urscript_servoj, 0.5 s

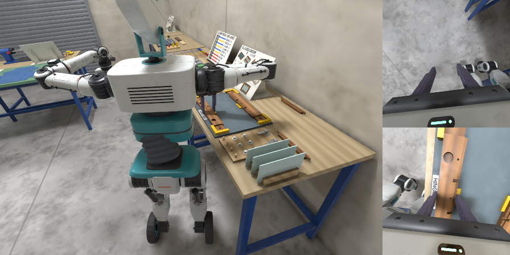R joints 78 60 -87 134 -100 89 55, 320 -220 16, 0 0 -100, 32 -95 0, 58. L joints 103 78 -91 118 -82 99 40, 370 364 134, 0 0 -100, 0 -100 0, 68. Torso joints 335. Base. Camera -709 -204 629, 81 8 -58, 5 -100 -7
servoj([1.3535, 1.0531, -1.5263, 2.3390, -1.7486, 1.5461, 0.9561]) # right
rq_move(140) # right
servoj([1.7953, 1.3640, -1.5826, 2.0571, -1.4341, 1.7311, 0.7001]) # left
rq_move(120) # left
set_torso([0.335])
set_base([0.000, 0.000, 0.0000])

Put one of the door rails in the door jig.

servoj([1.3571, 1.0521, -1.5225, 2.3392, -1.7421, 1.5494, 0.9567]) # right
rq_move(120) # right
set_base([0.000, 0.000, -0.0001])
